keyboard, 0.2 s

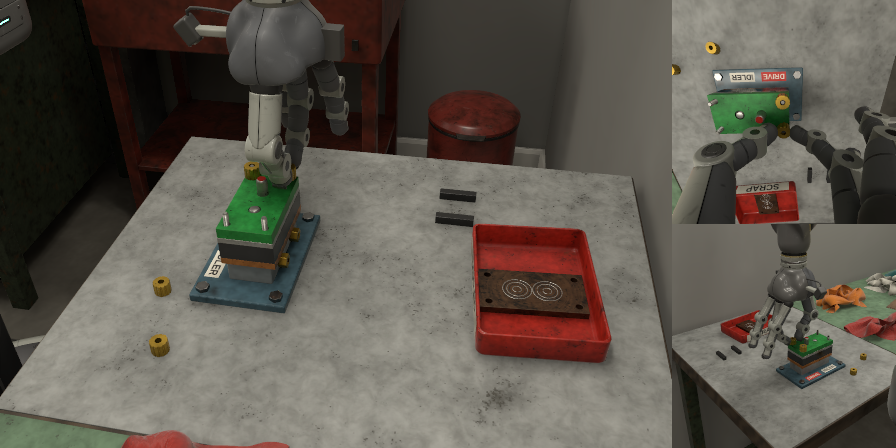R -63 405 653, 0 100 0, 29 0 96, 14, tips 0 -20 175, 30 95 176, 0 17 178, -30 96 176. Base. Camera 512, -2 60 80, 100 3 0

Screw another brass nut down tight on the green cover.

> r1 q21 z4 thumb 0 -1 0 middle 0 2 0
